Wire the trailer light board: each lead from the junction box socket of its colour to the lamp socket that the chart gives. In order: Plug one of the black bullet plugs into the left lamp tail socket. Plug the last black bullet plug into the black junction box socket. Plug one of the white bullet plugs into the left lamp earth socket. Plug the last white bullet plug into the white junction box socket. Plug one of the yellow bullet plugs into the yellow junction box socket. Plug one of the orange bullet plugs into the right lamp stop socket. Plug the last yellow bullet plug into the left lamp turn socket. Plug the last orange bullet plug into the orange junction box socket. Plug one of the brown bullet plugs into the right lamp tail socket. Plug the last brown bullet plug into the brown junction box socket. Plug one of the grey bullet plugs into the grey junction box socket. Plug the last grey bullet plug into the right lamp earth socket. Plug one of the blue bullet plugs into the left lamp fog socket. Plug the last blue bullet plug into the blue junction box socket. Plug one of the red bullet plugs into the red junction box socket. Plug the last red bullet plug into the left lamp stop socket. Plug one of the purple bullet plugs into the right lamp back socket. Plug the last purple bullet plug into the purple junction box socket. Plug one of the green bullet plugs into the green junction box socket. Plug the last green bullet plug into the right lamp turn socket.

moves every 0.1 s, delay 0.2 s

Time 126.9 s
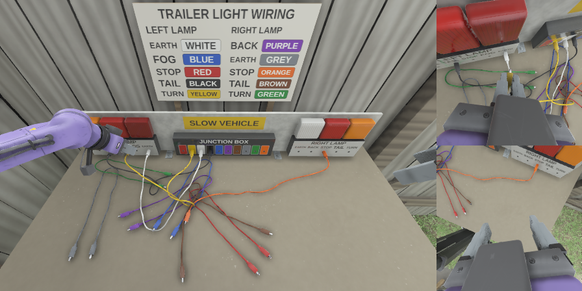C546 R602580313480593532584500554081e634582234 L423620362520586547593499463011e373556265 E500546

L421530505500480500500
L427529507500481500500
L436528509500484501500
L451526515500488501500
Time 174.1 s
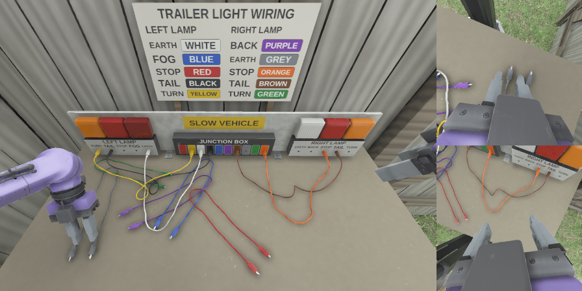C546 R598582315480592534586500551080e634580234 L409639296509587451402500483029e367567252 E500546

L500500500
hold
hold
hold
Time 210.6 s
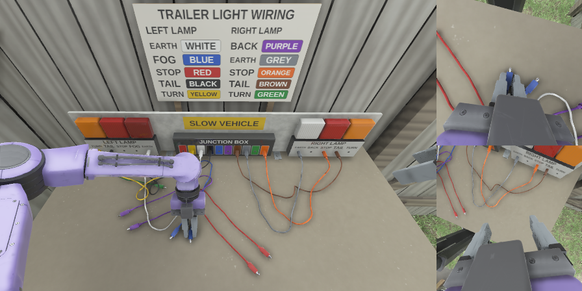C546 R602580313479593532584500554080e634582234 L479651304501587450400500498011e407569303 E500546

L500490500
L500479500500499500500
L501459501498495500500
L502442503496488499500
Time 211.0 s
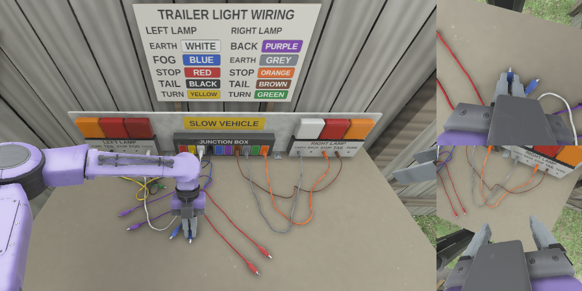C546 R602581313479593532584500554080e634582234 L479651304501587450400500498011e407569303 E500546

L504426507492479498500e482468484
L505416510489470497500e477469479
L506410512486465496500e475472476
L507407514486461495500
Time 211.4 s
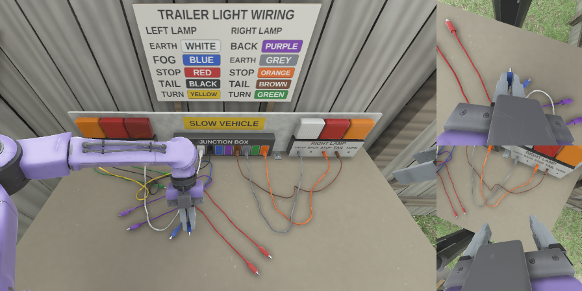C546 R602581313479593532584500554080e633582234 L479635305507585448401500487011e403560300 E500546

L508406516486460493500
L508405517487460491500
L508405518488460489500
L508405519489460488500
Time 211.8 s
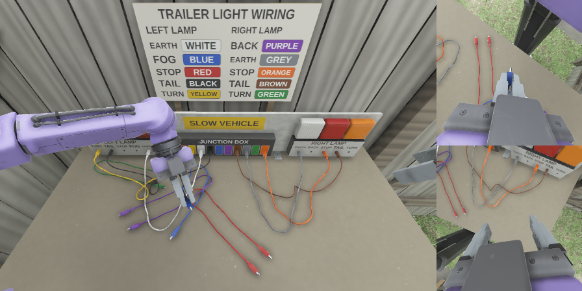C546 R602580313479593532584500554080e634582234 L482606310533577445414501448011e395551292 E500546

L507405521490459487500
L506405523492459487500e480489468
L506404524494459486500
L505404525496460485500
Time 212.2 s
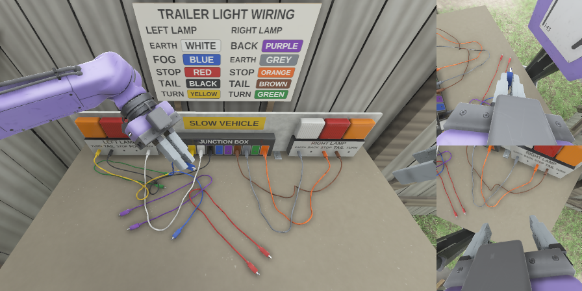C546 R602580313479593532584500554080e634582234 L484575316564565459445501416011e388545281 E500546

L504405526497460484500
L503405527499460484500
L502405528501460484500
L501405528503460485500
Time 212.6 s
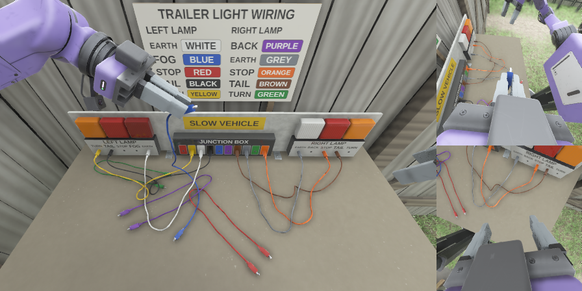C546 R602580313479593532584500554080e634582234 L486545324585552490488501401011e383540272 E500546

L500406529505460485500e513468476
L498405529506459486500e518469482
L497405528508459486500e524468488
L496405528509459487500e532465492
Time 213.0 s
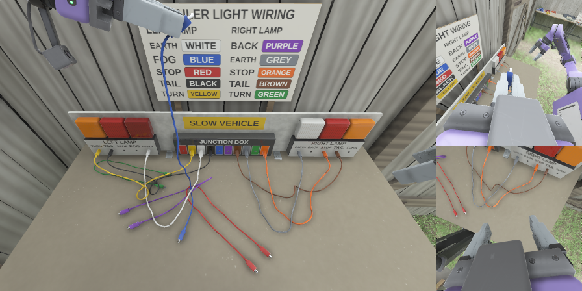C546 R602580313480593532584500554080e634582234 L486514333588537530532501405011e385531263 E500546

L495404527511460488500e540463495
L494406526512460490500e549463499
L489413522512460492500e551467501
L481426515511462493500e547474502
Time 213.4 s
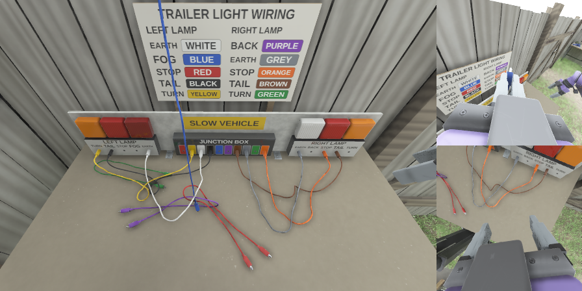C546 R602580313480593532584500554080e634582234 L485484342570522568570500428011e394520260 E500546

L467450504508465496500e526486500
L451476492505469498500e503498499
L435502480501473500500e476512499
L424521471497476500500e460524500
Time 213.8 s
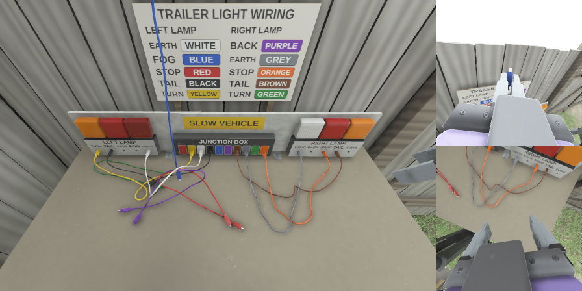C546 R602580313479593532584500554080e633582234 L480459347537508592593500463011e408511260 E500546

L418533466495478501500e453532502
L417538464494478501500e454536502
L418539464494478501500e457536496
L418539463493478500500e460535491
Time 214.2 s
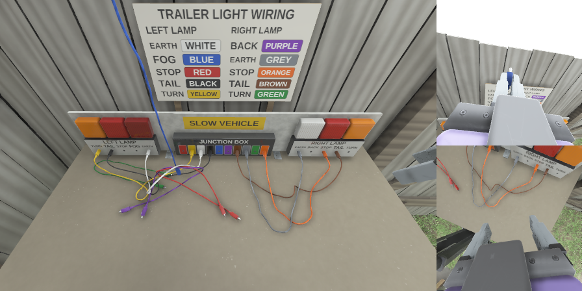C546 R602580313479593532584500554080e634582234 L459462339511508599599499489011e399517260 E500546

L418539462493479500500e463536488
L417539461493479500500e466536484
L417539461493479500500e468538483
L418539462493479499500e471538481
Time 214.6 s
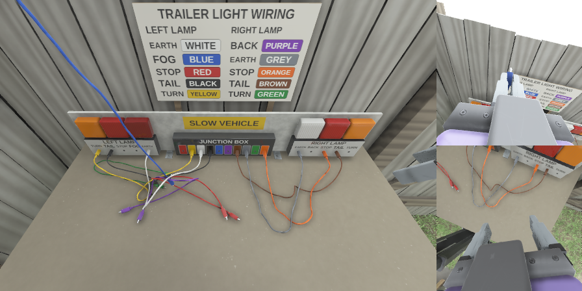C546 R602580313479593532584500554080e634582234 L433474327488514598599499512011e385528258 E500546

L421541467492480498500e474539480
L424543475492481498500
L429548491490485497500
L434552508489488496500
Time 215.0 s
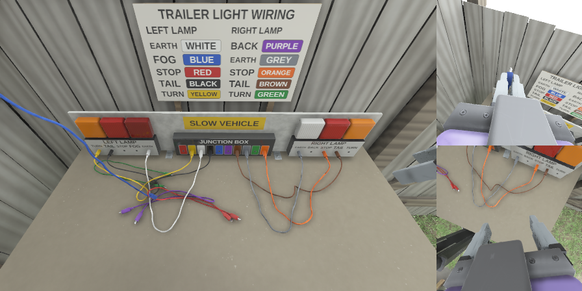C546 R602580313479593532584500554080e634582234 L407486315468521592594499533011e375541252 E500546

L441557527488492495500
L446560540488495495500
L451562547487497494500
L455563547488499494500
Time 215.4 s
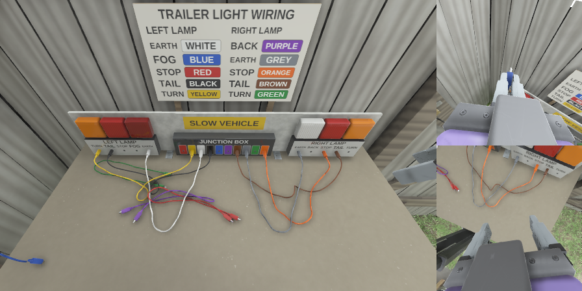C546 R602580314479593532584500554080e634582234 L385502315456532584588499547011e369555247 E500546

L462564545488500494500
L472566542489501494500
L484568539489503494500
L496570536489505494500
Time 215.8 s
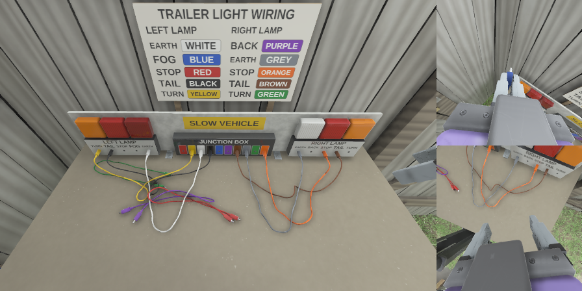C546 R602580313479593532584500554080e634582234 L370522330457546577587500549011e367564245 E500546

L509572532489507495500
L521574528490509495500
L532576524490510496500
L541578520490512496500
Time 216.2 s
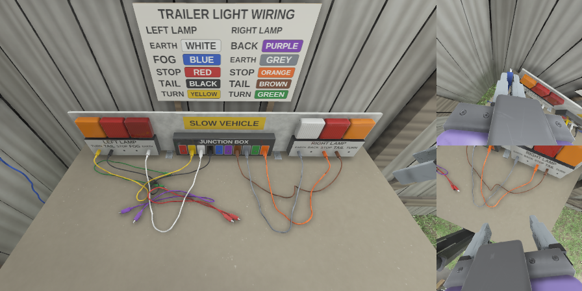C546 R602580313479593532584500554080e634582234 L366545342463558573589500546011e366569243 E500546

L546579519490512496500
L549579518490513496500
L549579517490513496500
L550579517490513497500
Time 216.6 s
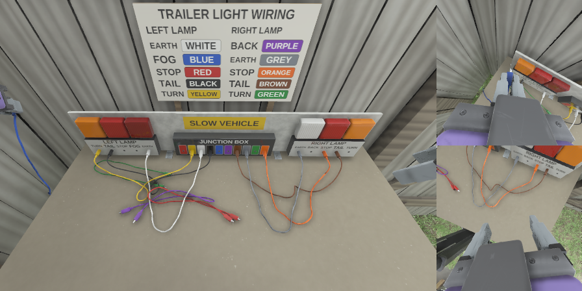C546 R602580313480593532584500554080e634582234 L378570350474567569594500535011e366572242 E500546

L550579517490513497500
L550579517489513498500
L549579517489513498500
L548578517490513498500
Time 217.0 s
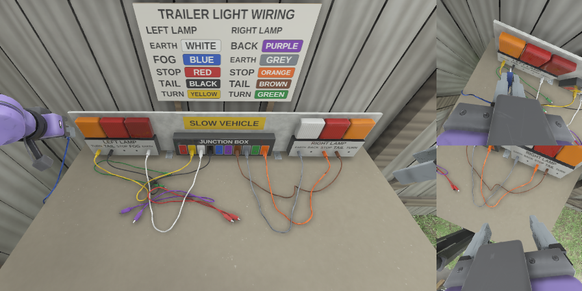C546 R602580313480593532584500554080e634582234 L394596356486576564598500521011e366571246 E500546

L544574518491512499500e513492545
L540567519492511499500e516496547
L531556523494509500500e518500546
L523545524496506499500
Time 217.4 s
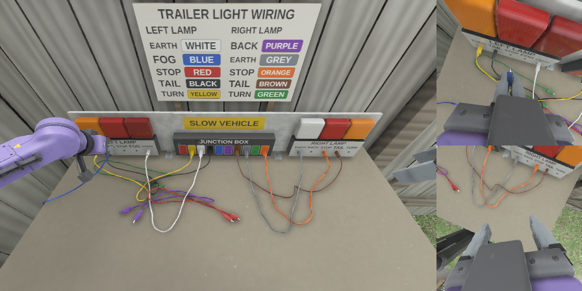C546 R602580313480593532584500554080e634582234 L409621361496583556600500508011e369567258 E500546

L513528519498504500500
hold
L502503504
hold
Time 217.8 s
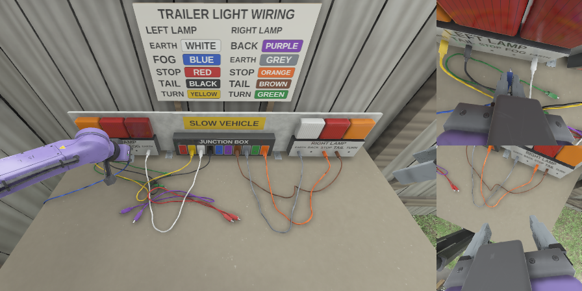C546 R602580313480593532584500554080e634582234 L417638368500586551600500499011e374567271 E500546

hold
hold
hold
hold
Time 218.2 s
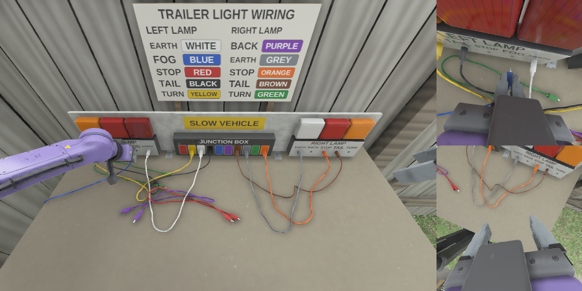C546 R602580314480593532584500554080e634582234 L418639369500586551600500498011e375567273 E500546

L500502505
L500505508
L501505508
L500504505
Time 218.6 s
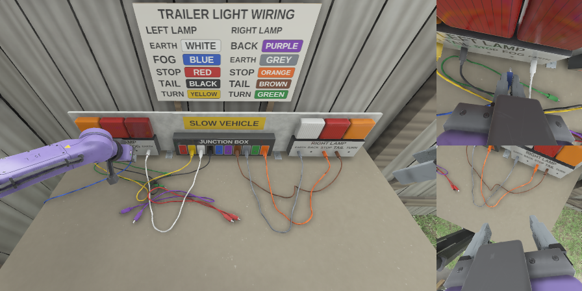C546 R602580314479593532584500554080e634582234 L418639369500586551600500498011e375567273 E500546

hold
hold
hold
hold
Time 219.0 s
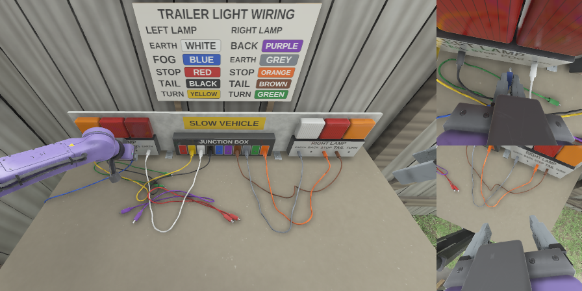C546 R602580313479593532584500554080e634582234 L418640371500586551600500498011e376567275 E500546

hold
hold
hold
hold
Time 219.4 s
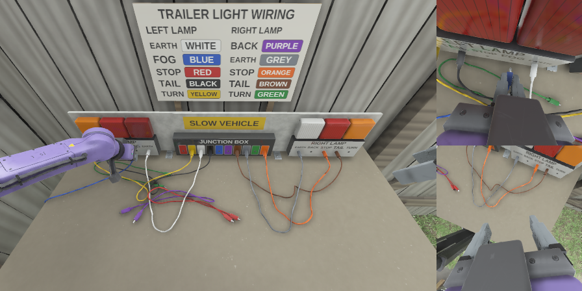C546 R602580313479593532584500554080e634582234 L418640371500586551600500498011e376567275 E500546

hold
hold
hold
hold
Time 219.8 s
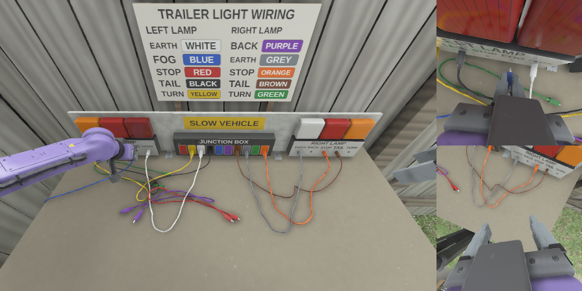C546 R602580313479593532584500554080e634582234 L418640371500586551600500498011e376567275 E500546

L500500504
L499501509501500500500
L499501512
L499501513
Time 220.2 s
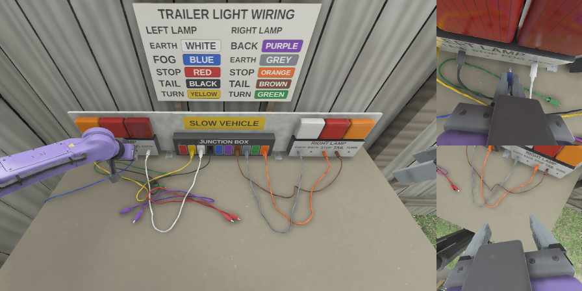C546 R602580313479593532584500554080e634582234 L418640371500586551600500498011e376567275 E500546

L500500515501500500500
L501500516502500500500
L500500519503499500500
L500500520504499500500
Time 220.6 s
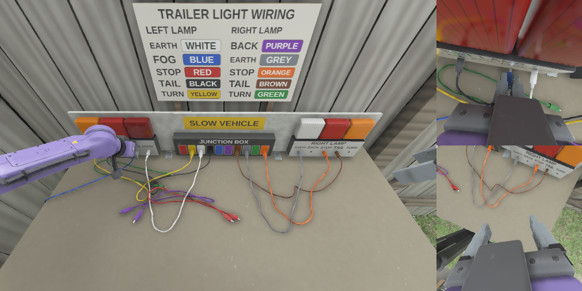C546 R602580313480593532584500554080e634582234 L418641375501586551600500498011e378567278 E500546

L500500520
L499500515
L499500508502500500500
R501502505 L500500502500500500500
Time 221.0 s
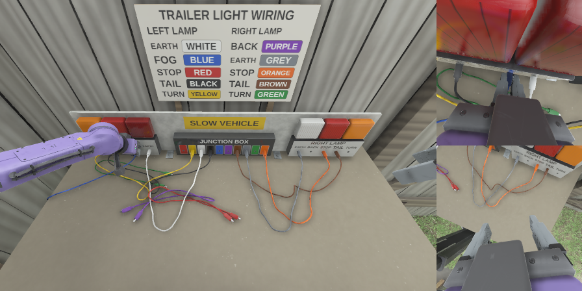C546 R602580314479592532584500554080e634582235 L418641380500586552600500499011e380567283 E500546

L500500501
L500500501
R500500501 L500500501
hold
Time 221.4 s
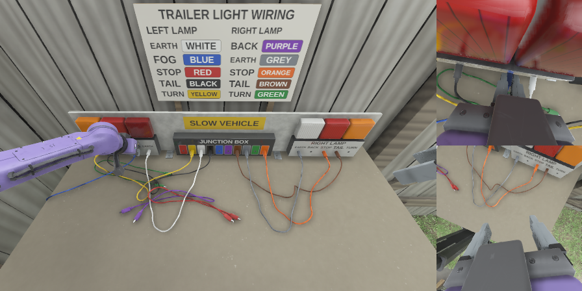C546 R602580313480593532584500554080e634582234 L418641378500586551600500499011e380567280 E500546

hold
L500500502500500500512
hold
R500500501
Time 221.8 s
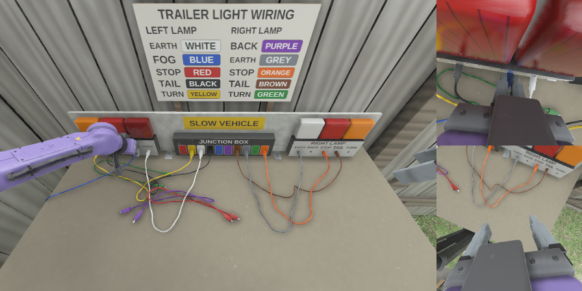C546 R602580313480593532584500554080e634582234 L418641378500586551600500499011e380567280 E500546

L499500500
L499499499
L500492496
L500484490
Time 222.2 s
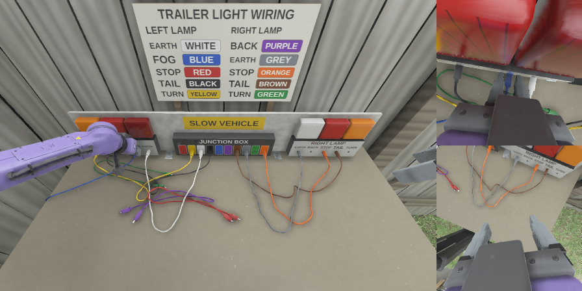C546 R602580314479593532584500554080e634582234 L418640378500586551600500499023e380567280 E500546

R500500499 L494476483501495500500
L485474478500487499500
L471480476500475499500e487500478
L459489475500464499500
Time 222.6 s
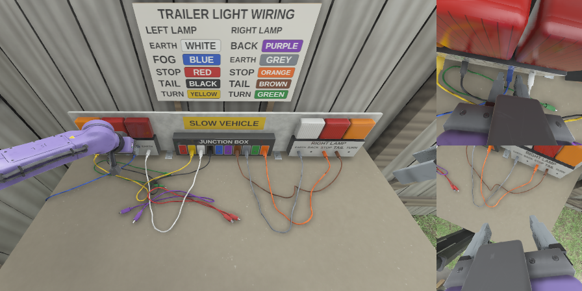C546 R602580314479593532584500554080e634582234 L417637376500586551600500500023e378565277 E500546

L450497475500456500500
L446501475499452500497
L445502474499450500500
L445502474499450500500
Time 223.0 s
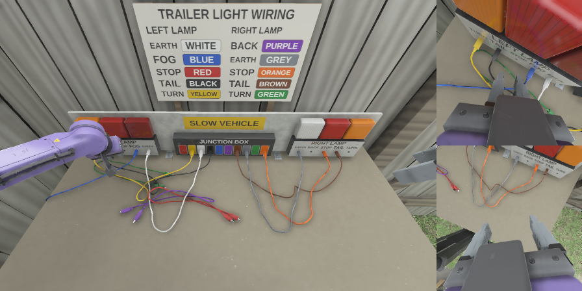C546 R602580313479593532584500554080e634582234 L404632367481586548592499539023e374565271 E500546

L445503472500450500500
L446503472500450500500
L447504471500450500500e501500502
L448505471499449500500e502501504
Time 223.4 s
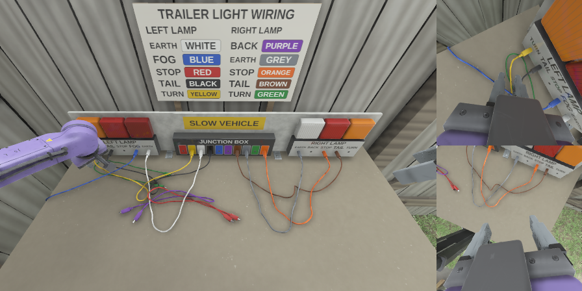C546 R602580313479593532584500554080e634582234 L387632358459586530558499581020e373564269 E500546

L449508471499449500500
L450511471499450500500
L452513472499452500500
L456514473500455500500
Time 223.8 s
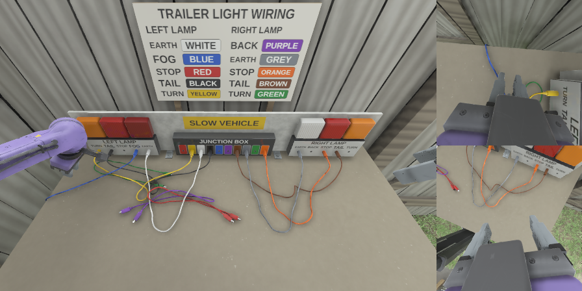C546 R602580313479593532584500554080e634582234 L370634349450587504506499600020e373564269 E500546

L465512479500464500500
L476509485500474500500
L487504492500485500500
L494501496
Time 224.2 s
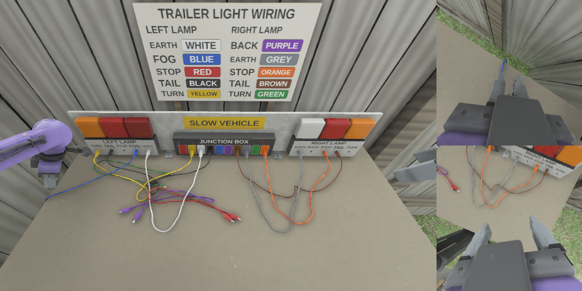C546 R602580313480593532584500554080e634582234 L357638341454587480459500591020e375564272 E500546

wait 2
L500500500
hold
L500503498500503500500
L500507494500507500500
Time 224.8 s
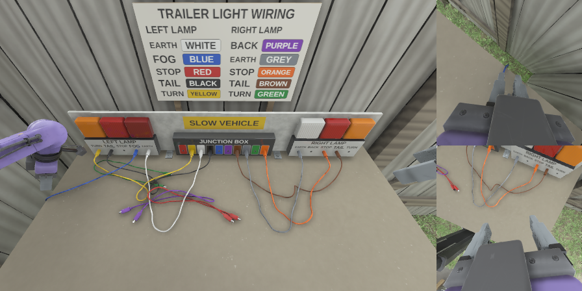C546 R602580313479593532584500554080e634582234 L354639340456587476451500587020e376564273 E500546

L500514490500512500503
L499521488500514500500e489512481
L499524490500513500500
L499521493
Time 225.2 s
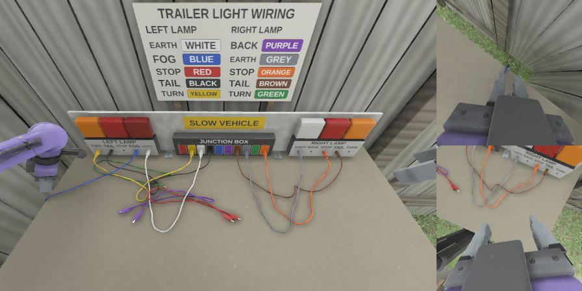C546 R602580313479593532584500554080e634582234 L354641338455587478456500590020e374565271 E500546

L499515497
hold
hold
hold
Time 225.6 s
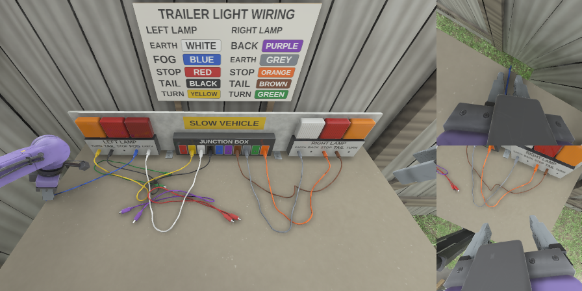C546 R602580313480593532584500554080e634582234 L354648336453587484467500594023e372568267 E500546

hold
L500500500500500500477
hold
hold
hold
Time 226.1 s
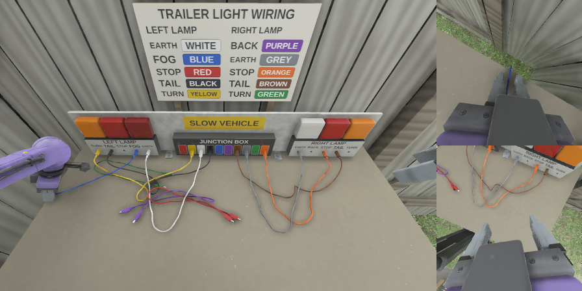C546 R602580313479593532584500554080e634582234 L354649336453587484467500594018e372568268 E500546

L500496500
L502489500
L506479503500501500500
L513467505500503500500
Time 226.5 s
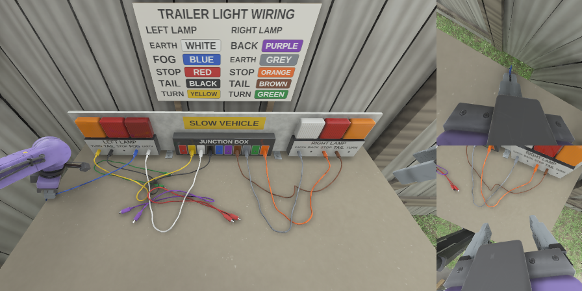C546 R602580313479593532584500554080e634582234 L354649336453587484467500594002e372568268 E500546

L520458509500505500500
L525453511500506500500
L529451513500507500500
L530451512500508500500e504486505
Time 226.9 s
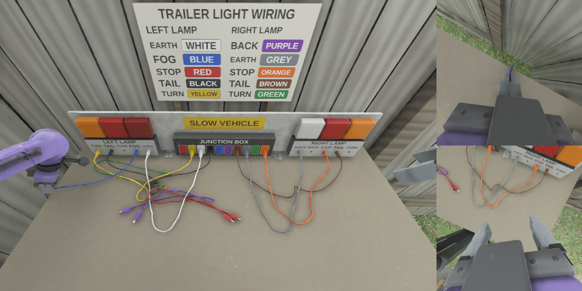C546 R602580313480593532584500554080e634582234 L357640337452587485469499595002e372566266 E500546

L532452511500508500500e504487504
L534452508499508500500e505486505
L535453506499507500500
L536453504499507500500
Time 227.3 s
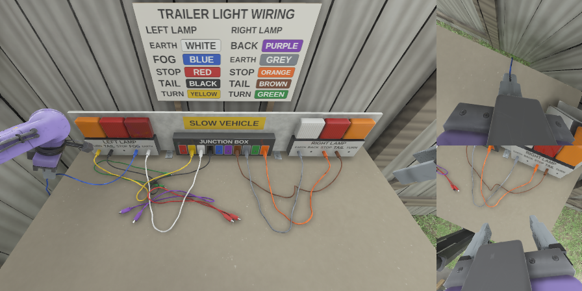C546 R602580313480593532584500554080e634582234 L367624341451587490478499597002e373562267 E500546

L537454503500507500500
L538455502500507500500e511471505
L538456501500507500500e515464504
L539459500500507500500e519458503
